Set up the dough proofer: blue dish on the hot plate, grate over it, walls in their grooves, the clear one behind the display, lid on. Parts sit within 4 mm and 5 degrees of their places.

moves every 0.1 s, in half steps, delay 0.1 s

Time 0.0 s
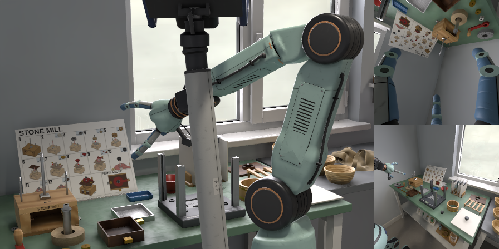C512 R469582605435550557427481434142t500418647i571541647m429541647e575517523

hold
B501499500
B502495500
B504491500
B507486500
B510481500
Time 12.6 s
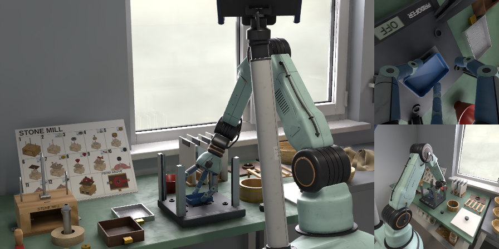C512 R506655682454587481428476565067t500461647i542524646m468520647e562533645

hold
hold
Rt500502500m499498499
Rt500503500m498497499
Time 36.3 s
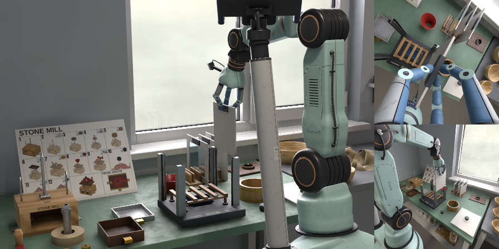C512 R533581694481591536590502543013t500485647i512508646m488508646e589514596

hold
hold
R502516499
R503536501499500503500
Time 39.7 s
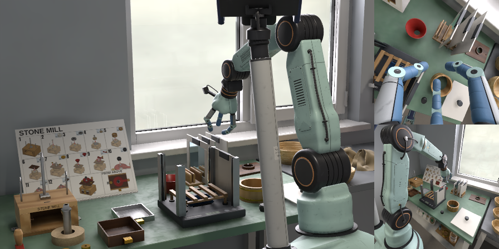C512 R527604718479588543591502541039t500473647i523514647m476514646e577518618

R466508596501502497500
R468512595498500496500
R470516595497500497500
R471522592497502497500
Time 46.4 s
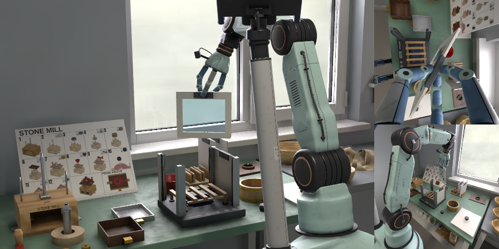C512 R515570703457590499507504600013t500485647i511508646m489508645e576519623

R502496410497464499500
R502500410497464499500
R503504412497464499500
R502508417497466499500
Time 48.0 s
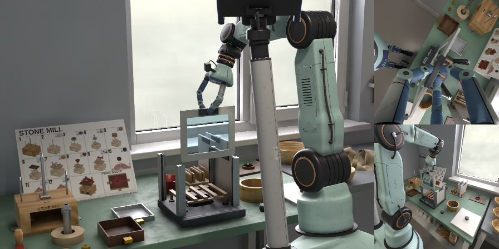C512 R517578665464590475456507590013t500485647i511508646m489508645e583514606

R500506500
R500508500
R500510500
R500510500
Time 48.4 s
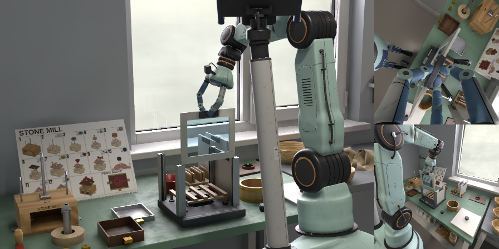C512 R517580665464590475456507590013t500485647i511508646m489508645e583514605

R501508502
hold
hold
hold
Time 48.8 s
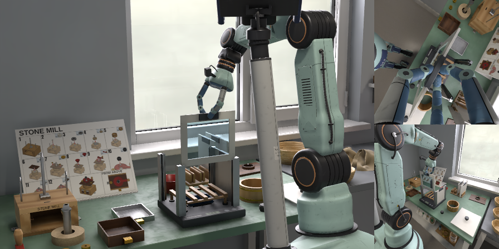C512 R517582665464590475456507590013t500485647i511508646m489508645e583514606

R500516500
R500534500
R500548500498498501500
R501554502
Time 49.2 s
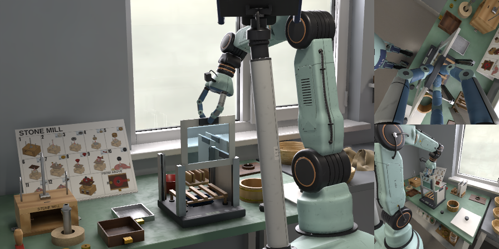C512 R517587665464590475456507590013t500485647i511508646m489508645e583515606

R499564503
R500574500
R500578500
R500576500
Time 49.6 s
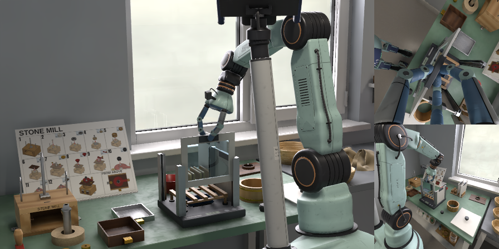C512 R517602665464590474455508589013t500485647i511508646m489507645e581515610

R500570500
R500564500
R500550500
R500538500
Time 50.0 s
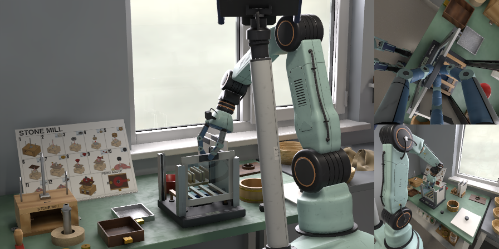C512 R517618665464590474456508589013t500485647i511508646m489507645e578517616

R502526499
R502520499
hold
R501502502
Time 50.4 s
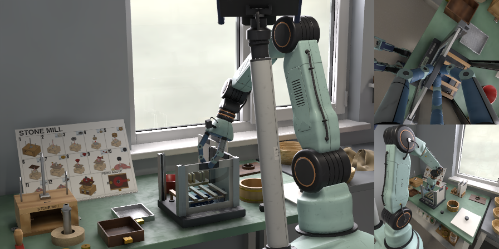C512 R517623665464590474456508589013t500485647i511508646m489507645e576518619

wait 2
R500502500t500502500i501500501m498500502
R500500500t500501500i501500500m499500500
R506486504t500499500i501500500m499500500
R513468510t500497499i502501499m498501499
R518454512t500496499i504502500m496502500
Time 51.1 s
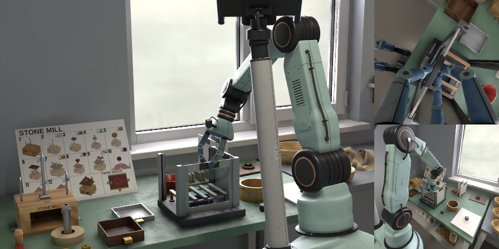C512 R517622666464590474456508589015t500483648i512509646m488508646e576518618

R520452518500502500500t500489499i510505501m490505501
R516454534500512500500t500491500i509504501
R512458551498522501500t500495500i507503500m493503501
R509468563496530502500
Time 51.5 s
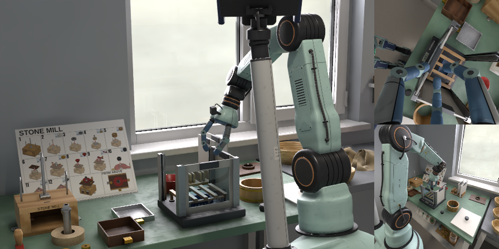C512 R521612670463590476459507591032t500474647i520512647m481512646e579517615

R505478569498536501500m498501500
R502484573499538503500
R500488574499538503500
R498492574498538501500
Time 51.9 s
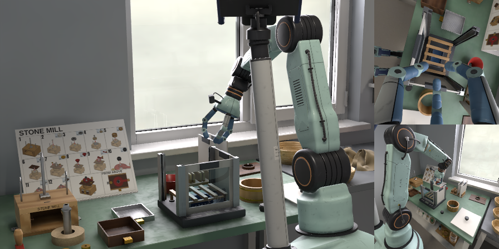C512 R523606686457589485484509598038t500473647i523513646m477514646e578518619

R499494576500538500500
R499496576503538501500
R498498574501536502500
R498500574500536500500
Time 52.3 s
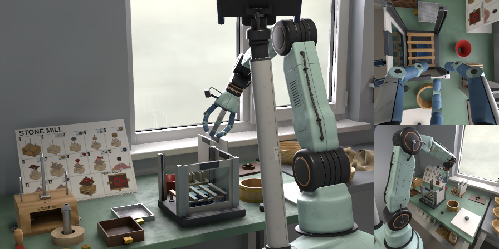C512 R522605703454589497512510599038t500473647i523514646m477514646e576520626

R499500576501538497500
R499500576502538499500
R499502576504538498500
R499504576503538497500
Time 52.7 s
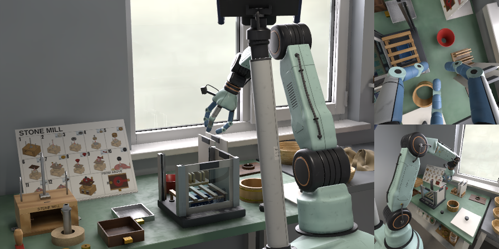C512 R522605720455589509539510591038t500473647i523514646m477514646e574524634

R499506576503538497500
R499508576503538497500
R500508574503536497500
R500510574505536496500
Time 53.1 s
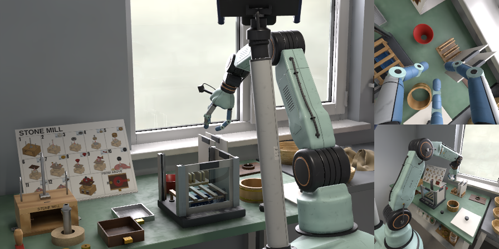C512 R522606737463590522564508576038t500473647i523514646m477514646e571529643

R500514574504536494500
R502518573504538494500
R501522571505536496500
R500526563507532495500
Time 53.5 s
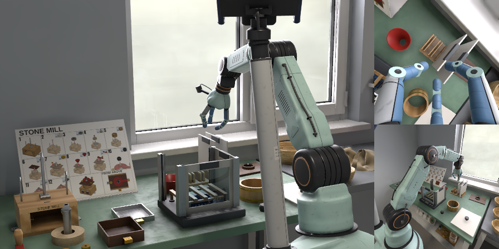C512 R523609754474591532583504556038t500473647i523514646m477514646e567537652

R498530553507526495500
R495530535504514498500
R495528519502504499500
R497518508
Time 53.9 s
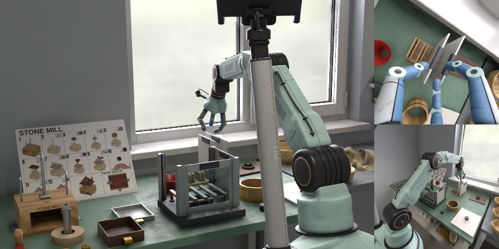C512 R523615765483591539592500540038t500473647i523514646m477514646e564546660

hold
R500502500
hold
R501502502
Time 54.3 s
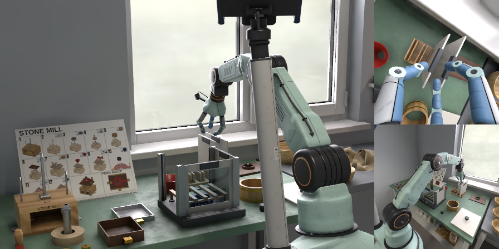C512 R523618767483590539592500539038t500473647i523514646m477514646e563547661

R497514508
R495528515497500499500
R494534518
R493532516
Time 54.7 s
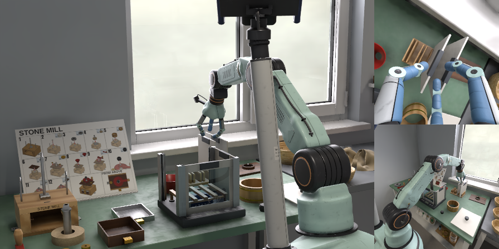C512 R522622769484591538592500539038t500473647i523514646m477514646e562550663

R494528511
R496526510
R497516508
hold
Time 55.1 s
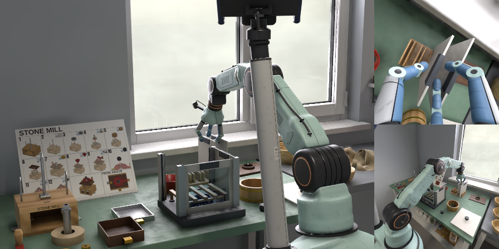C512 R521628771484591538592500539038t500473647i523514646m477514646e561555667

hold
hold
hold
Rt500510499i492495500m508495500
Rt500514500i492495501m508495501
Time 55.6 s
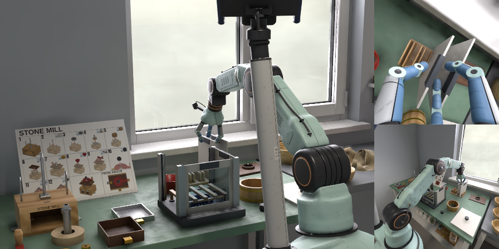C512 R521628772484591538592500539038t500473647i523514646m477514646e561556667

Ri492495500m508495500
Ri495497500m505497500
Rt500504499i494497499m504497499
Rt500505497i492495498m506495498
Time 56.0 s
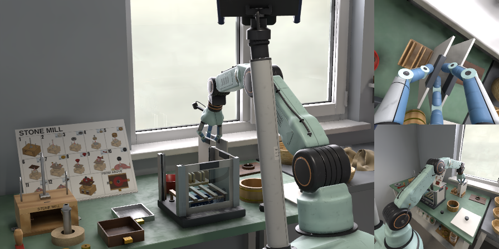C512 R521628772484591538592500539019t500484648i516510647m484510647e561556667

Rt500507496i491493497m507494497
Rt500508495i492492496m508493496
Rt500510495i495492496m507492496
Rt500512495i498492496
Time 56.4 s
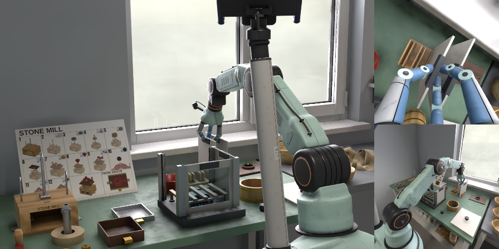C512 R521628772484591538592500539013t500484647i511508647m488508647e561556667

hold
hold
R500486500
R500470500
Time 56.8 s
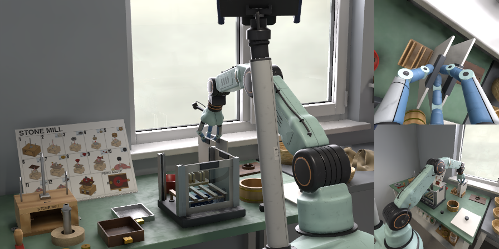C512 R521628772484591538592500540013t500485647i511508646m489508646e561556667

R501462497
R502462499
R500464500
R500470500
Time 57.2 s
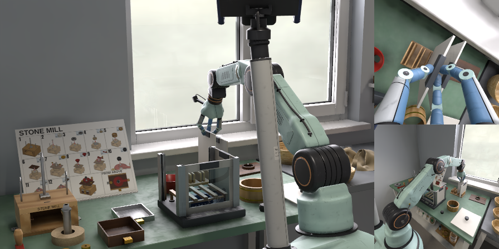C512 R521621771484591538592500540013t500485647i511508646m489508646e561554666

R500480500
hold
hold
hold
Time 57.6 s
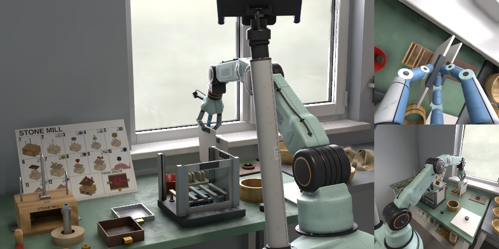C512 R521617772484591538592500540013t500485647i511507646m489508646e561554666

R495486487
R489470472499502503500
R482452457498504505500
R478442446496504506500
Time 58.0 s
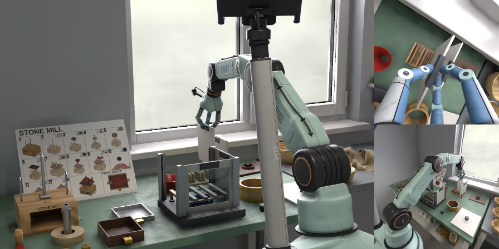C512 R519612768483591538592501539013t500485647i511507646m489508646e562551664

R471436436498504505500
R468434427499504503500
R466436417498504501500
R466442412
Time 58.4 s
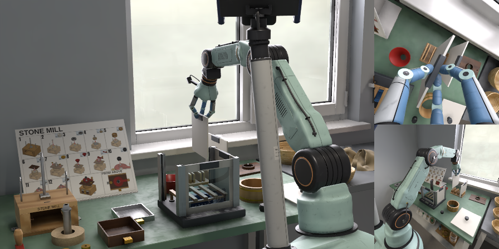C512 R513599753481591538593504536013t500485647i511507646m489508646e562539653

R466448412
R466452412498500501500
R465456409
R464458407
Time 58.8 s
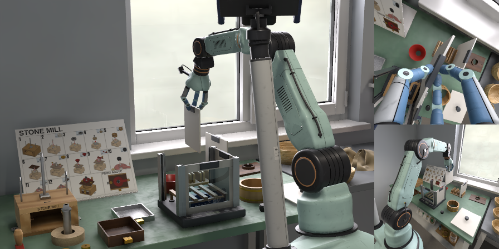C512 R505587733481591538594505535012t500485647i511507646m489508646e563529638

R466460406
R467464403
R469468403498498501500
R469470403498496501500
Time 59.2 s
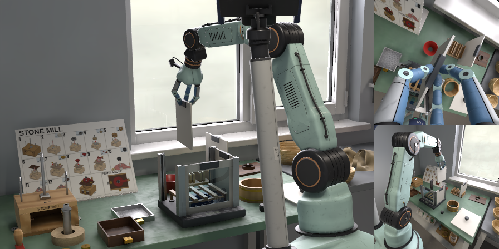C512 R497579712481591538594505535012t500485647i511507646m489508646e567522625

R469472403
R468474401498496501500
R470480402497496499500
R473486403497496499500
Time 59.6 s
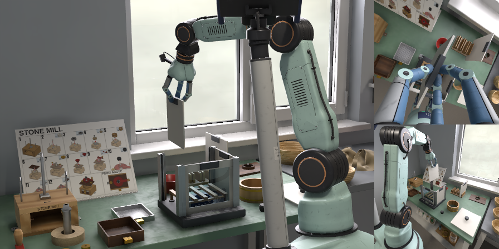C512 R490573690480591537593505538012t500485647i511507646m489508646e572518616

R478500414497496499500
R483512431496496502500
R490524461
R495528487
